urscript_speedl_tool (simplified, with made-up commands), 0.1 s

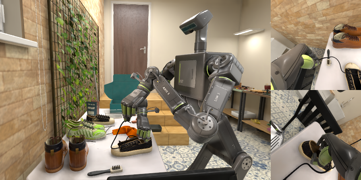R 51 412 895, -17 98 -7, 26 -2 -97, 17, tips 17 25 106, 17 70 107, 7 43 74, -10 40 66, -22 39 59. L -32 224 710, -13 98 14, 72 -1 70, 0, tips 16 -38 125, 16 -53 126, 6 -45 65, -10 -42 58, -22 -41 53. Base. Camera 467, 0 13 99, 100 -2 0

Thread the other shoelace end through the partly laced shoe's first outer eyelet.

right: speedl(in_tool([-0.007, -0.008, -0.022, 0.00, 0.00, 0.00]), a=5)
right: rq_move(215)
right: set_thumb([-0.007, -0.017, 0.004])
right: set_index([0.010, -0.059, -0.010])
right: set_middle([0.000, 0.000, 0.000])
right: set_ring([0.000, 0.000, 0.000])
right: set_little([0.000, 0.000, 0.000])
left: speedl(in_tool([0.071, 0.065, 0.116, 0.12, -0.07, -0.66]), a=5)
left: rq_move(255)
left: set_thumb([0.005, -0.012, -0.011])
left: set_index([0.003, 0.008, -0.010])
left: set_middle([0.000, 0.000, -0.016])
left: set_ring([0.000, 0.000, 0.000])
left: set_little([0.000, 0.000, 0.000])
set_base([0.000, 0.000, 0.00])
